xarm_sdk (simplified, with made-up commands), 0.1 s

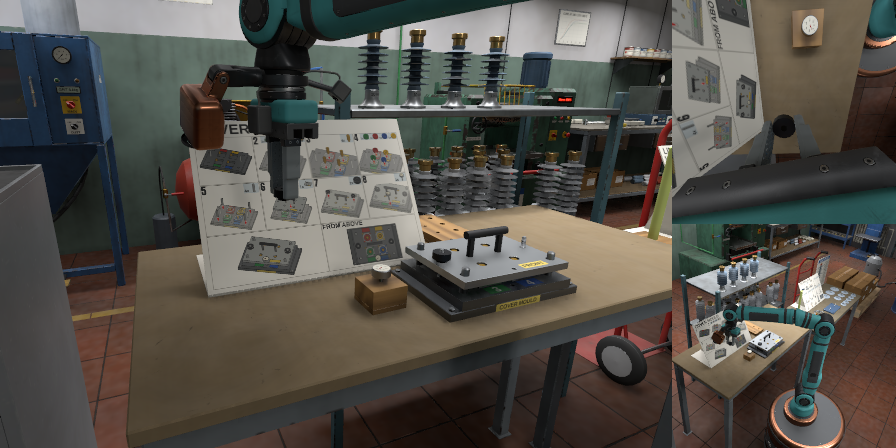R 586 127 185, 0 1 -100, -100 7 0, 29. Base. Camera 81 434 315, 75 -60 -30, -62 -78 1
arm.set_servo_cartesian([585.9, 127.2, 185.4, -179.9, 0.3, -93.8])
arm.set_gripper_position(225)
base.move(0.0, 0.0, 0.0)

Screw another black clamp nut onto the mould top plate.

arm.set_servo_cartesian([549.7, 69.7, 188.4, -179.9, 0.3, -83.8])
arm.set_gripper_position(148)
